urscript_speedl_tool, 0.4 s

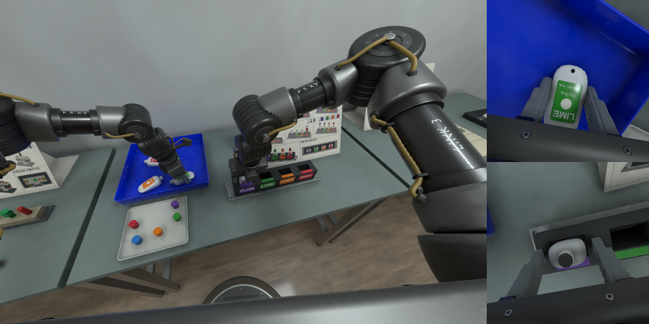R 6 466 351, -8 96 26, 97 1 25, 62. L -235 529 403, 18 98 11, 51 1 -86, 43. Base. Camera 549, 0 74 67, 100 0 0

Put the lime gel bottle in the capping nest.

speedl(in_tool([0.001, -0.001, -0.008, 0.00, 0.00, 0.00]), a=5) # right
rq_move(112) # right
speedl(in_tool([0.002, -0.001, -0.008, 0.00, 0.00, -0.01]), a=5) # left
rq_move(179) # left
set_base([0.000, 0.000, 0.000])
